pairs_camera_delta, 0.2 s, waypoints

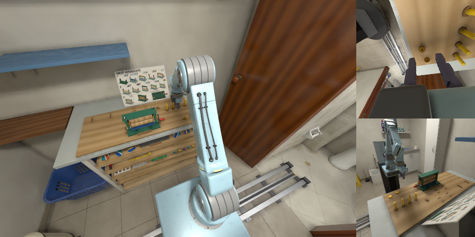R -2 -80 808, 0 71 71, -36 -66 66, 38. Base. Camera 1545, 0 -70 -72

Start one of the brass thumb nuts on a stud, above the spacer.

position x=+43 y=+3 z=+22 rotation rx=+0.0 ry=+0.1 rz=-0.1 | base forward=+0 left=+0 turn_left=+0.0
